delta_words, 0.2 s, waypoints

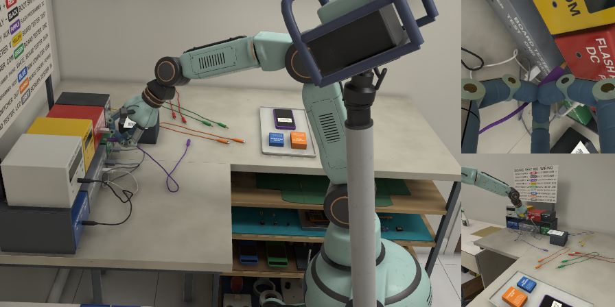R -258 682 1198, -58 81 -1, -41 -28 87, 1, tips 0 -8 133, 7 4 130, -7 7 134. Base. Camera 1683, 3 51 86, 100 -6 0

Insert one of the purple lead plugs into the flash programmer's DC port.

R left 4 up 1 tipaway 0 close 1t500507495i494497496m510491491 B500500500
